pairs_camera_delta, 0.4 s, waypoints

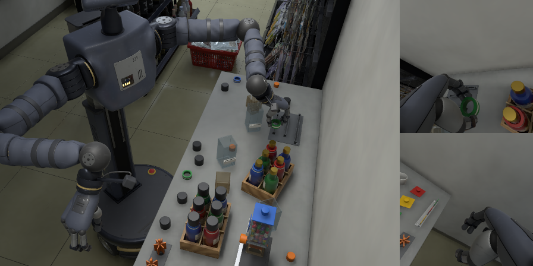R -279 268 913, -2 71 70, -36 65 -67, 38, tips 15 20 125, 23 74 125, 6 74 125, -10 40 66, -22 39 60. L 297 -42 1379, -2 71 70, -94 23 -26, 32, tips 15 -22 124, 24 -69 125, 7 -70 125, -10 -43 56, -22 -42 51. Base. Camera 1927, 2 -71 -70

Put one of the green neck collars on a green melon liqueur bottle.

R: position x=+0 y=+0 z=+0 grip=-1 thumb thumb_x=+0 thumb_y=+0 thumb_z=+0 index index_x=+0 index_y=+0 index_z=+0 middle middle_x=+0 middle_y=+0 middle_z=+0 ring ring_x=+0 ring_y=+0 ring_z=+0 little little_x=+0 little_y=+0 little_z=+0 | L: position x=-48 y=+94 z=-79 rotation rx=-0.3 ry=+6.8 rz=+6.6 grip=-15 thumb thumb_x=+3 thumb_y=-18 thumb_z=-4 index index_x=-1 index_y=+9 index_z=-2 middle middle_x=+0 middle_y=+9 middle_z=-3 ring ring_x=+0 ring_y=+0 ring_z=+0 little little_x=+0 little_y=+0 little_z=+0 | base forward=+0 left=+0 turn_left=+0.0
